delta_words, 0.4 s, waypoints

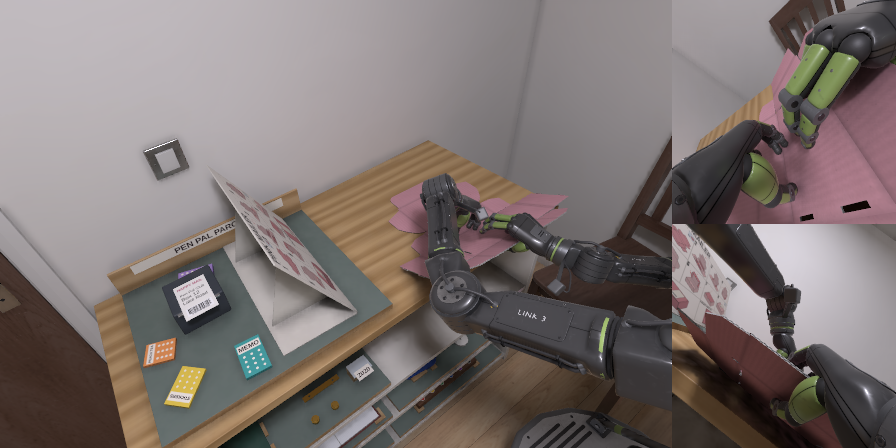R 302 718 722, -57 59 58, -44 -81 39, 30, tips 15 26 124, 24 70 125, 6 70 125, -10 40 66, -21 39 59. L 258 757 788, 0 100 2, -76 1 -65, 51, tips 10 -15 124, 22 -84 125, 6 -79 125, -10 -40 63, -21 -39 56. Base. Camera 785, -8 66 75, 99 12 0

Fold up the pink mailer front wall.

R left 2 down 17 away 7 tipaway 0 close 17t499508498i500500500m500500500r500500500l500500500 L right 1 down 18 near 6 tipnear 1 open 5t506503500i501501500m500496500r499499497l500499497 B500500500
